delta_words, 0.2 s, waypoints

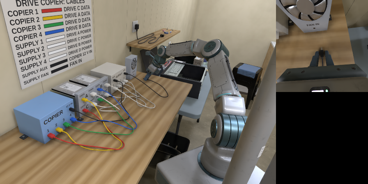R 90 533 1214, -41 89 22, 46 -1 89, 21. Base. Camera 548, 3 47 88, 100 -6 0

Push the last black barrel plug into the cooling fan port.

R down 2 tipaway 0 close 1
